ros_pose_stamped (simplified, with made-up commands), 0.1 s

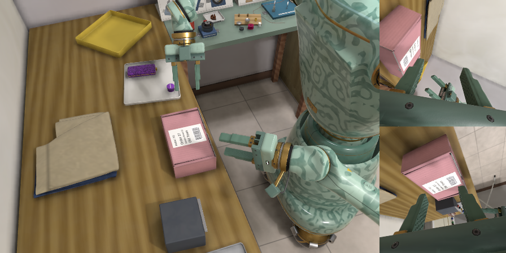R 537 -104 156, 14 56 -82, -97 25 0, 50. L 502 140 162, 76 -63 -15, 22 3 98, 60. Base. Camera 691 593 824, -14 -63 -77, -96 28 -6
right_pose: {position: {x: 0.5367, y: -0.1037, z: 0.1562}, orientation: {x: -0.586, y: 0.752, z: 0.184, w: 0.239}}
right_gripper: {position: 0.0499}
left_pose: {position: {x: 0.5020, y: 0.1404, z: 0.1621}, orientation: {x: 0.658, y: 0.379, z: 0.230, w: 0.609}}
left_gripper: {position: 0.0599}
base: {forward: 0.0000, left: 0.0000, turn_left: 0.000}

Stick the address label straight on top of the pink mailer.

finished: true
